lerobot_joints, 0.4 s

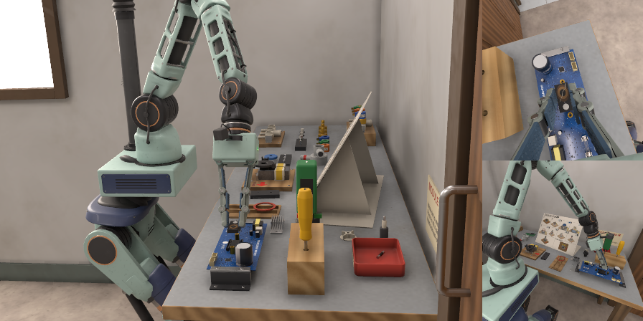R joints 7 23 -42 123 -19 19 -117, 314 -406 99, 0 -50 -87, -100 -1 0, 23. Torso joints 285. Base. Camera 523 -1532 556, -16 95 -28, 99 15 -5
{"j1.pos": 6.7, "j2.pos": 22.7, "j3.pos": -42.0, "j4.pos": 123.2, "j5.pos": -19.4, "j6.pos": 19.2, "j7.pos": -116.9, "grip.pos": 16, "t1.pos": 284.8, "forward.pos": 0.0, "left.pos": 0.0, "turn_left.pos": 0.0}

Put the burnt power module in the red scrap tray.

{"j1.pos": 5.2, "j2.pos": 15.8, "j3.pos": -42.0, "j4.pos": 117.5, "j5.pos": -21.4, "j6.pos": 30.7, "j7.pos": -119.2, "grip.pos": 0, "t1.pos": 284.5, "forward.pos": 0.0, "left.pos": -0.2, "turn_left.pos": 0.0}
